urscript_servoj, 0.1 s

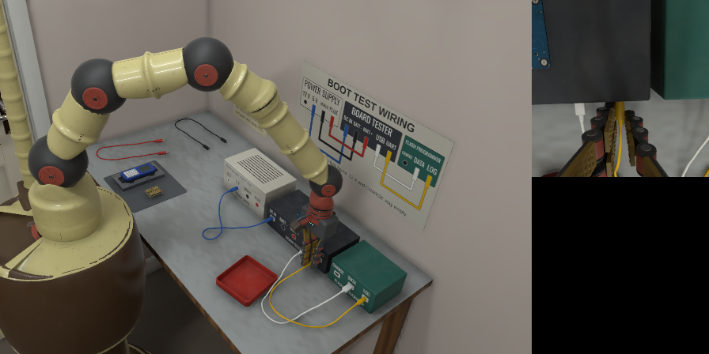R joints 24 31 34 76 0 39 -35, 608 -256 54, 0 0 -100, 20 -98 0, 10. Torso joints 243. Base. Camera -38 -1039 1065, 42 69 -59, 88 -47 8
servoj([0.4175, 0.5326, 0.5872, 1.3331, -0.0026, 0.6840, -0.6126])
rq_move(235)
set_torso([0.243])
set_base([0.000, 0.000, 0.0000])

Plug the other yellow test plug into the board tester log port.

servoj([0.4031, 0.5549, 0.5692, 1.3036, -0.0155, 0.7118, -0.5884])
rq_move(255)
set_base([0.000, 0.000, -0.0001])
